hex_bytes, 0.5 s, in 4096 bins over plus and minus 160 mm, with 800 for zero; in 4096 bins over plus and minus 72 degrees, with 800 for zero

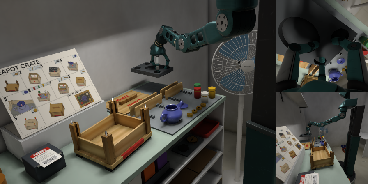R 84 460 1495, 0 100 0, 74 0 -68, 46, tips 0 -18 149, 32 18 152, -34 19 152. Base. Camera 619, -4 37 93, 99 11 0

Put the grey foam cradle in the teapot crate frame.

7FF8015F9800800800CA780080080080080D80080080D7F4800800800
